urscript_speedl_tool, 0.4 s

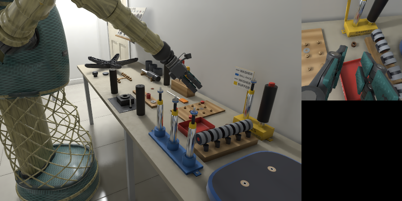R 209 344 921, 71 70 -3, -5 0 -100, 29. Base. Camera 561, 0 42 91, 100 0 0

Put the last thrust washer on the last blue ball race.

speedl(in_tool([-0.029, -0.185, 0.150, 0.29, 0.24, -0.27]), a=5)
rq_move(190)
set_base([0.000, 0.000, 0.000])
